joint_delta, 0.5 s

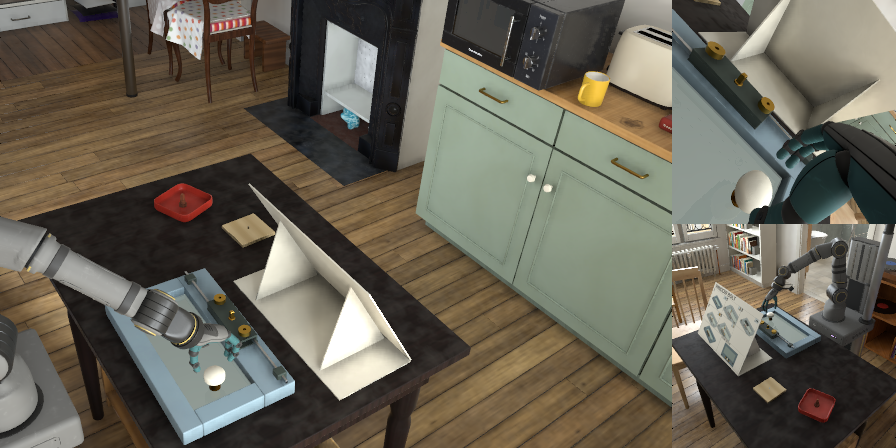R joints 22 -1 -15 123 41 33 -66, 414 -180 831, 1 0 -100, 100 -2 1, 53, tips 13 6 104, 20 72 106, 5 72 105. Torso joints 373. Base. Camera 5 -1025 1851, 50 63 -59, 81 -58 8

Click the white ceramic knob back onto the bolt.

R505541499517576475414501t500500500i500500500m500501500 B500500500
